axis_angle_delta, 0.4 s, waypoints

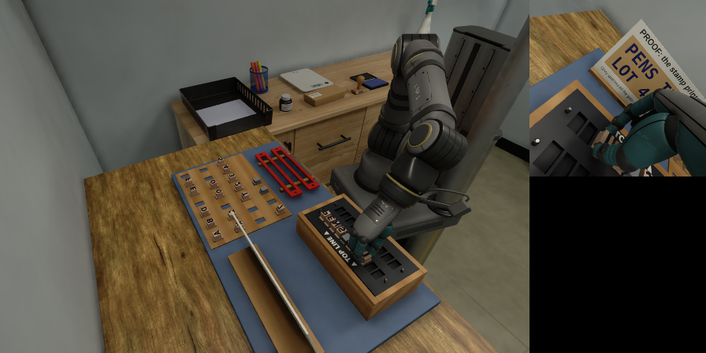R 352 352 97, -3 -1 -100, 98 21 -3, 1, tips 19 26 105, 18 52 106, 4 28 69. Base. Camera 601 609 550, -19 -73 -65, -96 27 -1

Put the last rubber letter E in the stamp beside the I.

position: 0.0 0.0 0.0; gripper: 1.6; thumb: 0.1 -0.8 -0.1; index: 0.0 0.7 0.0; middle: 0.0 0.0 0.0
base: 0.0 0.0 0.0
